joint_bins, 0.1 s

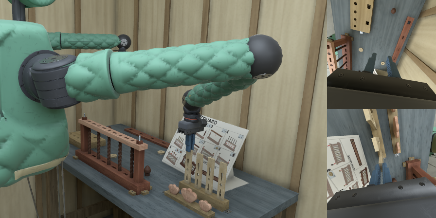R joints 107 46 -124 118 -90 65 -21, 671 -197 194, 0 0 -100, -100 0 0, 8. L joints 105 63 -102 94 97 -91 -59, 802 483 393, 0 0 -100, 100 0 0, 30. Torso joints 772. Base. Camera -320 -1099 666, 66 72 -22, 74 -67 5

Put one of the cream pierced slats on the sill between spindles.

128 128 128 128 128 128 128 1 128 128 128 128 128 128 128 70 128 128 128 128
